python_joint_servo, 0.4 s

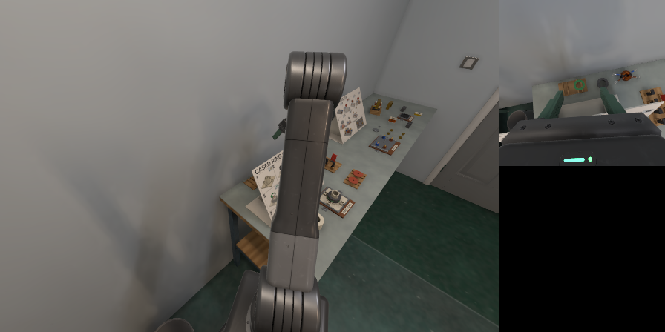R joints -9 42 63 30 55 120, 711 140 315, 31 47 -83, 83 -56 0, 71. Torso joints 538. Base. Camera -87 27 790, 73 25 -64, 32 -95 0
arm.servo_j([-0.159, 0.733, 1.092, 0.528, 0.952, 2.090])
arm.gripper.move(0.071)
torso.move(0.538)
base.move(0.000, 0.000, 0.000)

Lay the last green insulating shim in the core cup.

arm.servo_j([-0.266, 0.913, 0.891, 0.472, 1.076, 2.011])
